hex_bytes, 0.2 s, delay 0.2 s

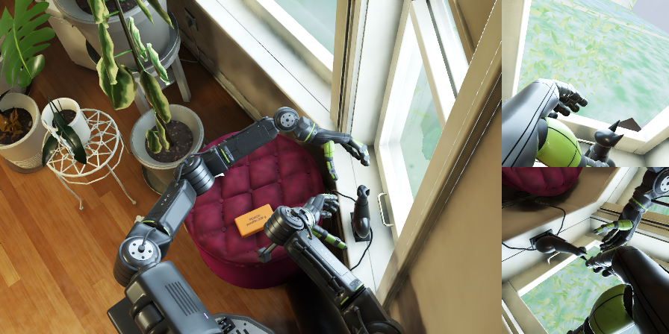R 85 1292 481, 76 64 -14, -20 43 88, 96, tips 15 -12 123, 21 106 124, 4 106 125, -13 107 122, -28 104 102. L 145 1428 704, 37 50 -79, -91 1 -42, 80, tips 15 1 125, 21 -94 125, 4 -95 125, -12 -95 122, -27 -93 108. Camera 2292, -8 89 45, 100 9 0

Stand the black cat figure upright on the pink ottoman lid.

8B987E8BC80080080000080080080080080080080080080080080080080080080070780688E8008008002A1800800800800800800800800800800800800800800800
